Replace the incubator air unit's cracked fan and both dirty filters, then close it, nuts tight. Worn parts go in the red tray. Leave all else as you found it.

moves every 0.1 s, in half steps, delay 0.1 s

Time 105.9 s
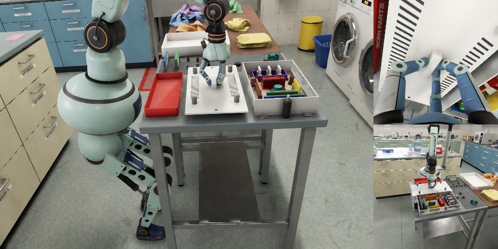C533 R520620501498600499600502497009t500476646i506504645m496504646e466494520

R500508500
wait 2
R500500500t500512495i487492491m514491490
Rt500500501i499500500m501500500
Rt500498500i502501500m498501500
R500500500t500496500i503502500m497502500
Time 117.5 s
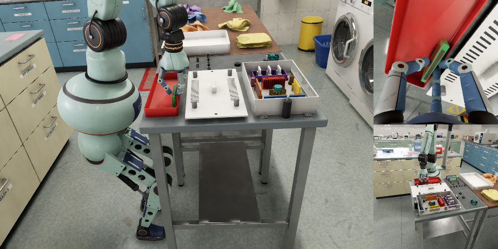C533 R484618489496600501600504495024t500475646i514509645m486510646e447485521

Rm497500501
hold
hold
hold
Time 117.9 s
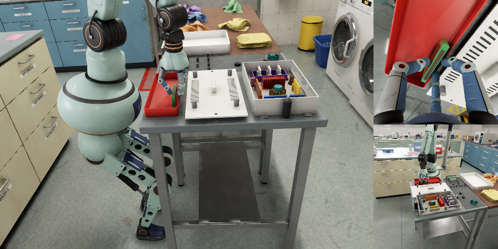C533 R484618489496600501600504495026t500478647i518511646m482511647e447485521

R500486500
R502472501
R509460499500504500500
R519452494500510500500m501500499
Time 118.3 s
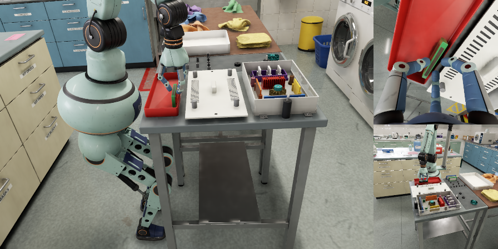C533 R485613489496600501600504493027t500478647i518511646m481511647e444484524

R549458485498526499500t500505498i494496498m507496497
R580472476498540499500t500503500i498499500m502499500
R601486470498550499500t500507498i492495497m508495497
R612496468498556499500t500498501i501501501m498501501
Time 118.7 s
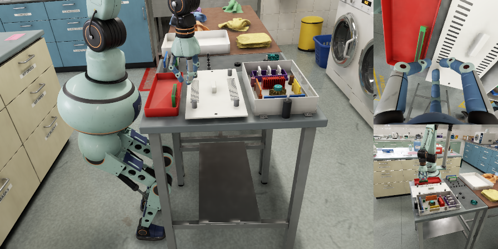C533 R503606483497600501592503461015t500484645i513508645m487507645e449486521

R614500466499558497500t500499501i502501501
R614500466497558497500
R613500466497556497500
R614502466497556497500
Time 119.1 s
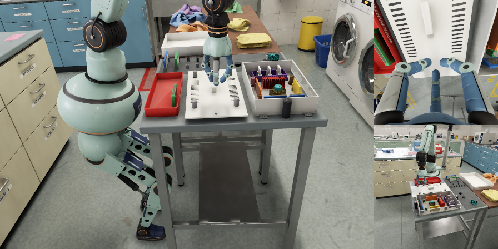C533 R529606476498600500567502426021t500481647i516509646m484509646e465494513

R614502466497558497500
R614500466497558495500
R614500468499558496500
R612500468499556497500
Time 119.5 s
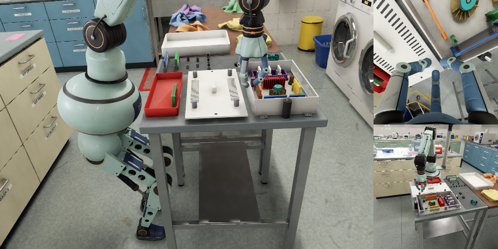C533 R551605471499600500533501406021t500481647i516509646m484509646e481507506

R603502469499552497500
R589502473497544495500
R563500481497532495500
R535500489499520497500
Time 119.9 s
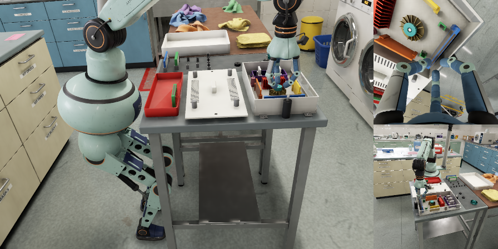C533 R570605465500600500501500400021t500481647i516509646m484509646e493523500

R516500495
hold
hold
hold
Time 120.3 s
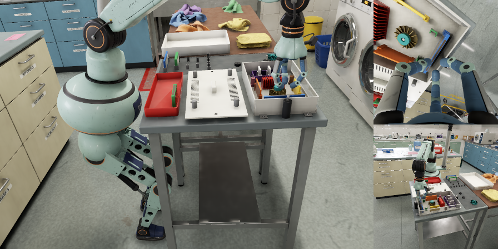C533 R572605465501600499497499400021t500481647i516509646m484509646e494526500

hold
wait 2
R499508497
R499518497
R499528497
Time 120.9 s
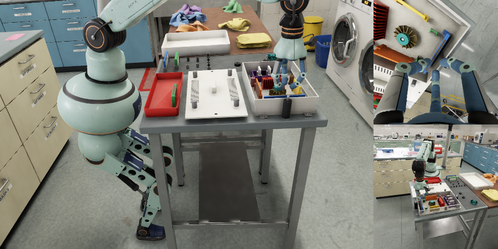C533 R572608464501600499497499400021t500481647i516509646m484509646e495526500

R501532498
R501532498502502501500
R500530500t500505500i496498500m504498500
R500524500
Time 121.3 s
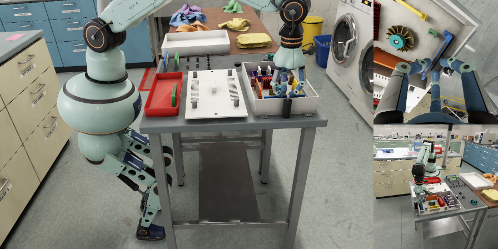C533 R572615464500600500496500400018t500484647i515508646m485508646e496529499

R500518500t500505500i496498500
Rt500500499i496498500m504498500
R499506497i501501501
Rt500500499m504498500
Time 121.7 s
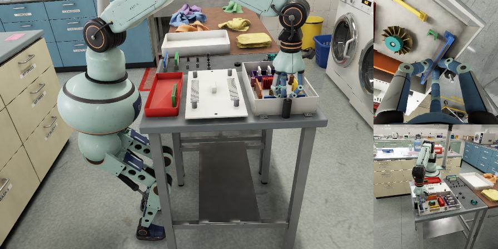C533 R572616464501600500496500400012t500484646i512506646m488506646e496529499

Rm504498500
R501504498500500500500t500500501m504498500
Rm505498500
Rm505497500
Rt500502499i500502500m504498499
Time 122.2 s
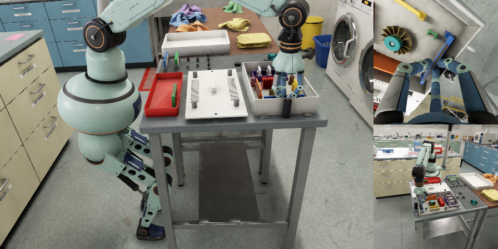C533 R572616464501600500496500400010t500483648i512505646m492505648e496529499

Rt500510496i491497496m509494494
R500494500t500517491i483492490m516489487
R500484500t500521488i478488485m520486482
R501464498i481489486m518486484
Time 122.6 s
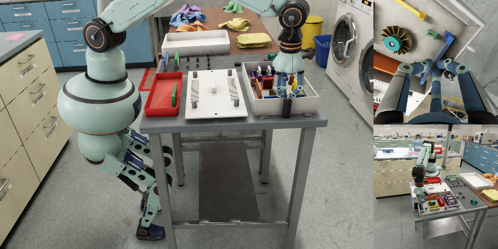C533 R572615464500600500496500400003t500486646i507504644m496504645e496529499

R500448500t500520489i481489486m518486484
R498436499
R496424501500498500500m518485485
R481438513500490500500
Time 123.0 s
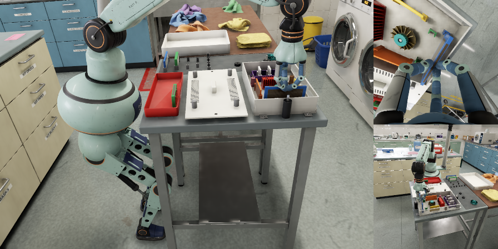C533 R572602464501600500497500400002t500486646i507504644m496504645e493524500

R464462526500480500500
R439478543500468500500
R418488555499458502500
R406496561499452502500
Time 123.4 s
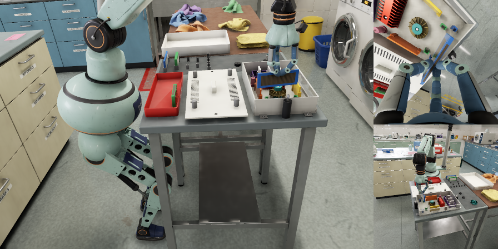C533 R562596471501600500515499401002t500486646i507504644m496504645e483509507

R405500563502452501500
R405502563501452503500m517484485
R405502563501450503500
R405502565501450503500
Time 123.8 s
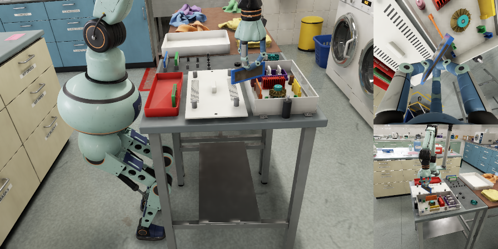C533 R540596484501600500551499414002t500486646i507504644m496504645e466494516

R405500563501452503500
R405500563501452503500
R405502563499452502500
R407502564500452500500t501520489m516483485
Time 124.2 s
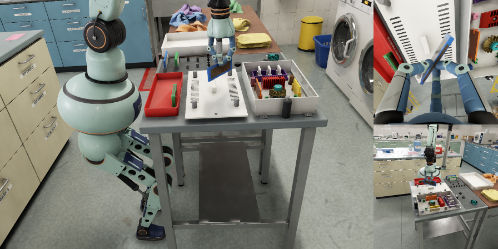C533 R519597498501600500579499438002t500486646i507504644m496504645e448486525

R405502563502450501500
R405502563501450503500
R410504563501452503500
R418510555501458503500
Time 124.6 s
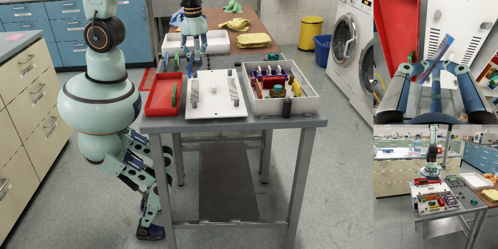C533 R495598514501600499597498477002t500486646i507504644m496504645e428481530

R435516544501466503500
R460520527501478503500
R481520513501490503500
R494514504t501520489m515482486
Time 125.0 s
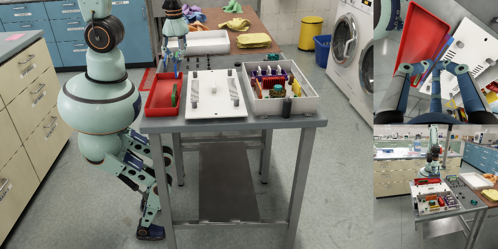C533 R485602520500600500600500495002t500486646i507504644m496504645e421481531

hold
hold
hold
hold
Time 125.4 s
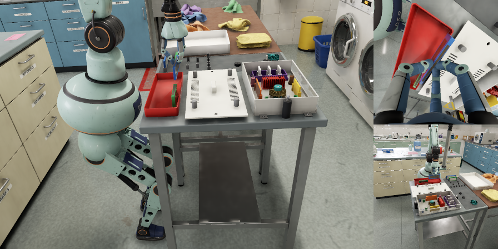C533 R485602520500600500600500495002t500486646i506504644m496503645e422481531

Rt501521488m515482485
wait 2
R500510500499498502500
R500522500498496506500t501521488
R502538501500496506500t501521488
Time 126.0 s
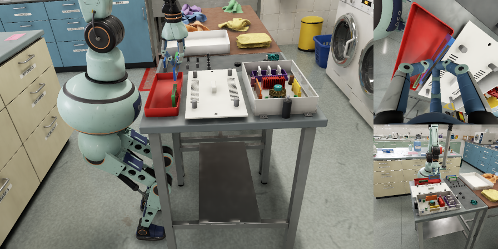C533 R485605520498600499600502496002t500486646i506504644m496503645e425481530

R502552501501496504500t501521488
R500548500t501521488m514481486
R498538499t501521488
R498526499t501521488
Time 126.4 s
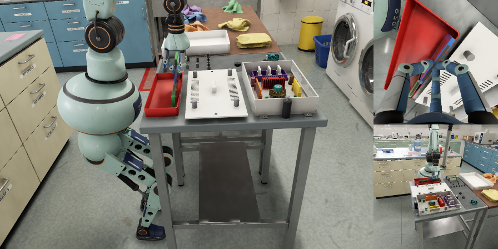C533 R485615520496600499600504498002t500486646i506504644m495503645e436482529

R500518500t501521488
Rt501521488
R500502500t501521488
Rt501521488
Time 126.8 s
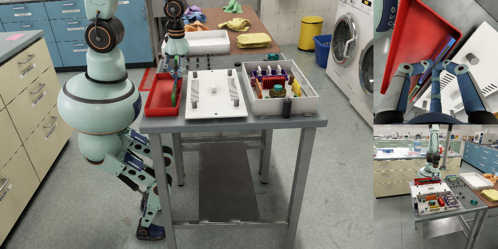C533 R485617520496600499600504498002t500485646i506504644m495503646e439483528

Rt501521488
Rt502521488m514481486
R500502500t502521488
R500504500t502521488
R500504500t502521488
Rt502521488m513481486
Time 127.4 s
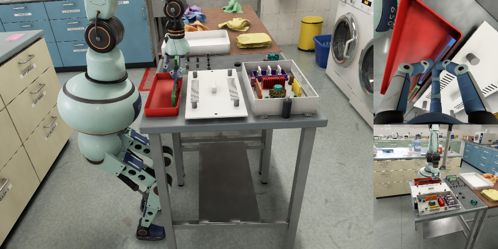C533 R485617520496600499600504498002t500485646i506504644m495503646e439483528

Rt502521488
Rt502521488
Rt501516492i487492491m512489491
Rt500506497i495497497m504495497
R500502500t500499500i501500500m499500500
Rt500497500i503501500m497501500
Rt500496500i504502500m496502500
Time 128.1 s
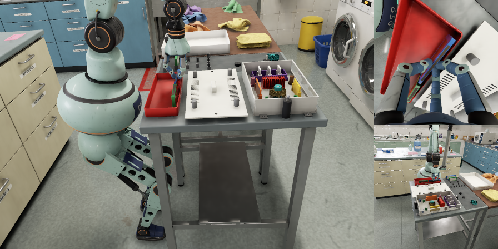C533 R485618520496600499600504498008t500482647i508505644m493504646e439483528

Rt500495499i506503501m491505500
Rt500495499i507504502m490505500
Rt500500499i506503502m492504501
Rt500502501m496502501
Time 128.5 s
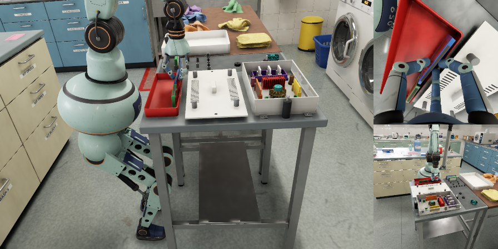C533 R485618520496600499600504498022t500479646i515509646m484509646e440483528

Rt500503501
hold
Ri501501501
hold
R500498500
R500488500
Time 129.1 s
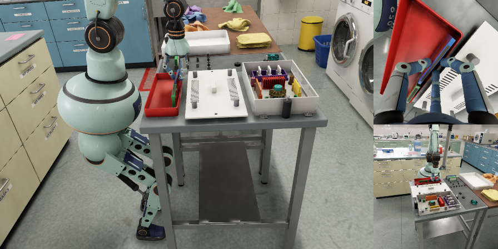C533 R485617520496600499600504498022t500481647i517510647m483510647e439483528

R499474502
R499458504
R498452512t500496500i503502500m497502500
R493460534
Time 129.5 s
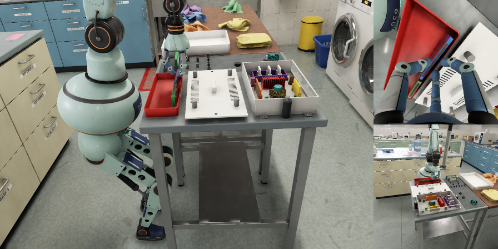C533 R485611521496600499600504498023t500481647i517510647m483510647e430482529

R489472559i503501500
R485488584501500498500
R481498603
R477502613501502498500
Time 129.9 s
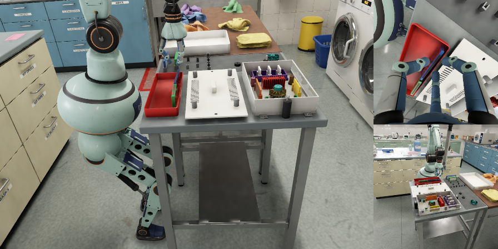C533 R482606536497600499600503498029t500477647i520511647m481511647e423481526

R475504614
R470504615503500497500
R469504614
R470504604
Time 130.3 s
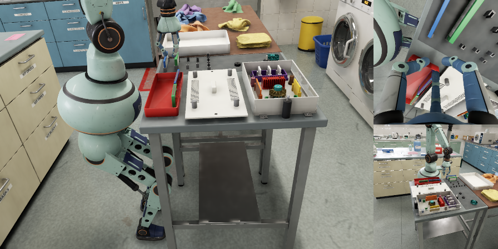C533 R475606560500600499600500497030t500477647i520511647m480511647e429482523

R474506590503500499500
R481504563
R489502540
R496502518
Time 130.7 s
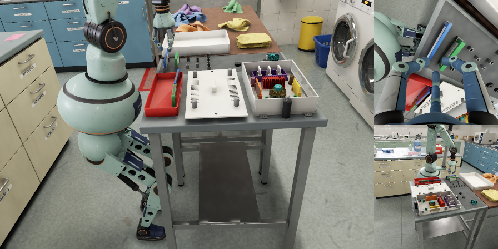C533 R470607578500600499600500497030t500477647i520511647m480511647e436482528

hold
hold
hold
hold
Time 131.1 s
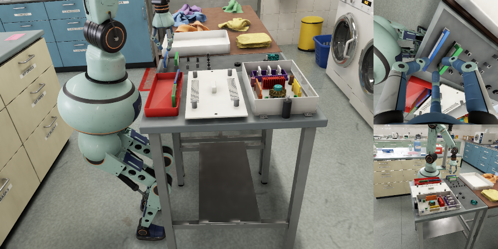C533 R470607579500600500600500497030t500477647i520511647m480511647e436482528

hold
hold
R497508501500502500500
R497518503
R496528505500502500500
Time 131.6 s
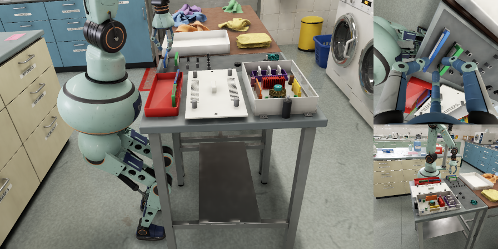C533 R469609579500600500600500496030t500477647i520511647m480511647e437483529

R494534504
R497534503502502501500
R499530502t500506500i495497500m504497500
R500524500
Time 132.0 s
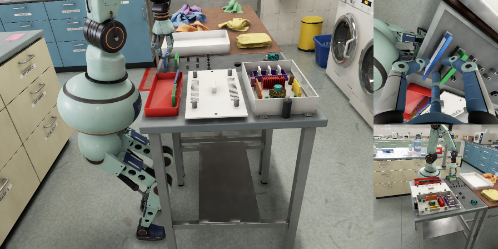C533 R469617580500600500600500495025t500480647i518510647m482510647e442484535

R498518499t500506500i495497500m504497500
R498510499t500506500i495497500m505498500
Rt500506500i495497500m505498500
R501500498t500506500i495497500m505498500
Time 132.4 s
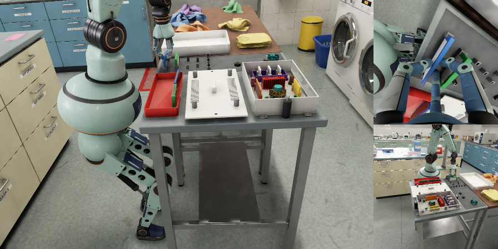C533 R469618580500600501600500495013t500486647i513508648m487508647e444484537

Rt500501499i499499499m505497499
Rm505496499
Rm505496499
Rm505496499
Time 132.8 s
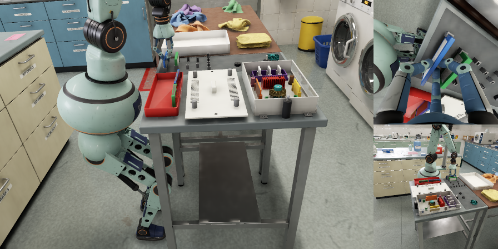C533 R469618580500600501600500495011t500485647i512507647m490507647e443484537

Rm505496499
Rm505496499
Rt500505498i495497498m505496497
R500498500t500513494i486492492m514491490
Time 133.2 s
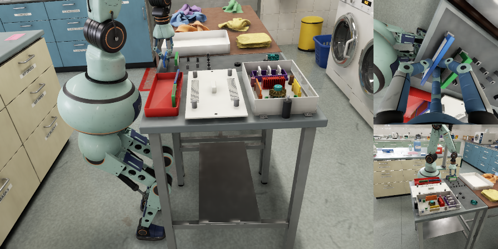C533 R469618580500600501600500495009t500485647i512506646m493506647e443484537

R500490500t500519490i479488486m521486483
R500476500t500520489i481488486m520485483
R502452501t500520489
R502434501i481488486
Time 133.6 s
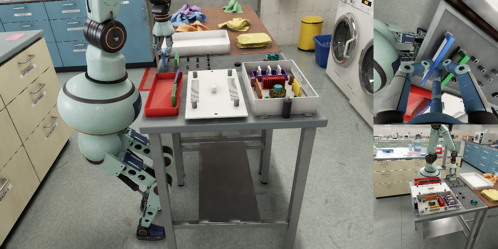C533 R469611580500600501600500495003t500487646i507505644m496505645e439483532

R503434497
R509438491498504499500
R527454469498514499500
R548470444501522498500
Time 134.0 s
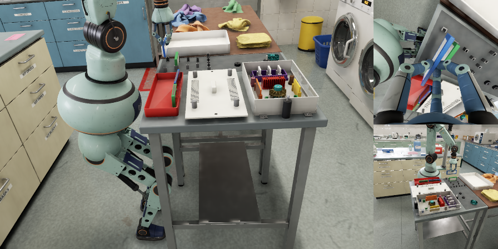C533 R472599576500600500600500490003t500487646i507505644m496505645e431482523

R565484425501528498500
R573496415499532497500
R576500411499536496500
R578502410499536496500
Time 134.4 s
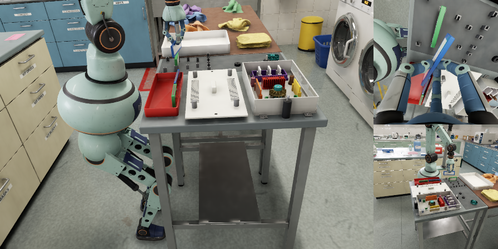C533 R488597559502600502594499467003t500487646i507505644m496505645e427481524

R577502408497534495500m518485484
R576502409497534495500
R578502410499534496500
R579502408499536496500
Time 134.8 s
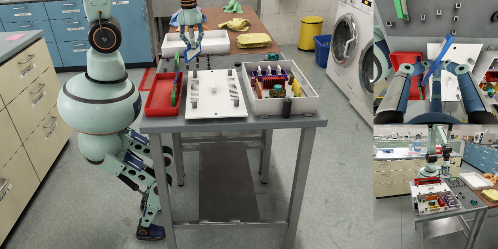C533 R505597539504600501583497444003t500487646i507505644m496505645e434482528

R580502406499536496500
R578502410499534496500t500520488m517484485
R580502406499536496500
R580502406502536494500
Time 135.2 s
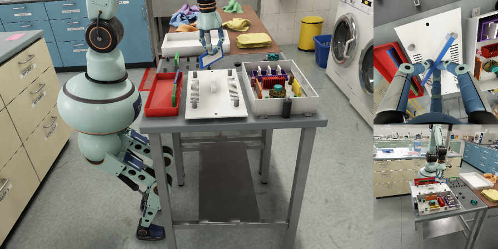C533 R525597517507600501562496421003t500487646i507505644m496505645e447485527

R580504406502536494500
R578504410499536496500
R579502408501536496500
R579502408502534494500
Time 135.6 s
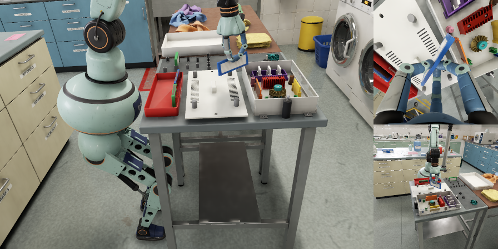C533 R542597497510600501539497408003t500487646i507505644m496505645e462492521

R576504409502534494500
R579504408501536496500
R578502410501534496500
R576504411504534495500
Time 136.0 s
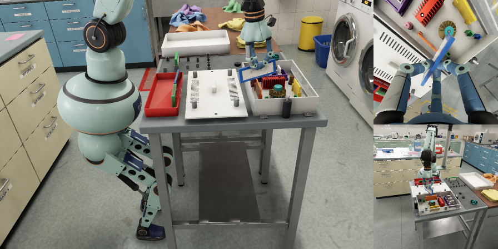C533 R558597479512599500516498401003t500487646i507505644m496505645e476502511

R566512421504530495500
R558520433501526496500
R537524459501516496500
R516522482499508497500
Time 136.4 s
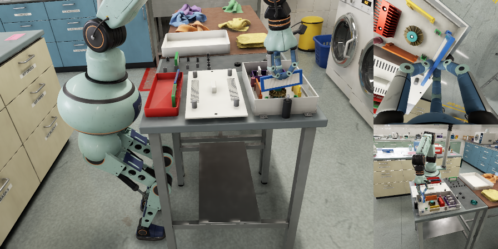C533 R570601465514599501497501400003t500487646i507505644m496505645e486514502

R504512493m516484486
hold
R500502500
hold
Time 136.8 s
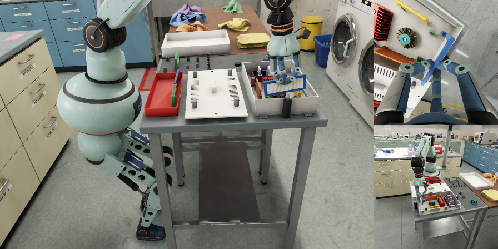C533 R571603464515599500496500400003t500487646i507505644m496505645e487515502

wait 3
R500512500506500500500
R503522499511500499500
R503526497
R500524500
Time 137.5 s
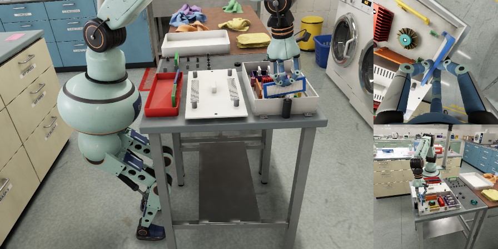C533 R571606464515599504496505400003t500487646i507505644m496505645e488518500

R499518502502500501500
R500514500501500503500m515483486
R500512500500500506500
R500510500499500508500
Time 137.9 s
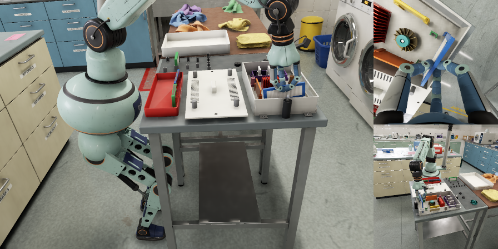C533 R571610464512599505496505400003t500487646i507505644m496505645e490520499

R503508499501500511500
R502508501501500511500
R504510499501500511500
R504510499501498511500t501521488m515483487
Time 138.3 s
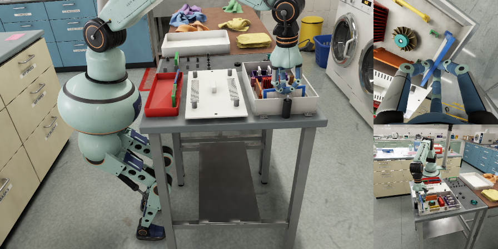C533 R572611464505600505496505400003t500487646i507505644m496505645e494525498

R504512499499500508500
R502514501
R502516501
R500518500
